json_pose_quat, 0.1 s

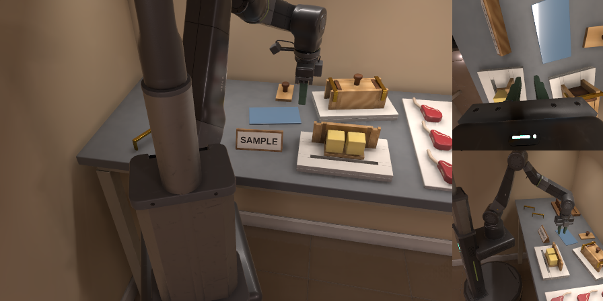R 368 -376 135, 0 -1 -100, 92 -40 1, 26. Base. Camera -524 -8 704, 77 -12 -63, -18 -98 -4
{"arm": {"position": [0.368, -0.376, 0.135], "rotation": [0.003, 0.836, 0.549, 0.000], "gripper": 0.026}, "base": [0.000, 0.000, 0.000]}

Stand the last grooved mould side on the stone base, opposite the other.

{"arm": {"position": [0.410, -0.339, 0.137], "rotation": [0.003, 0.836, 0.549, 0.002]}}
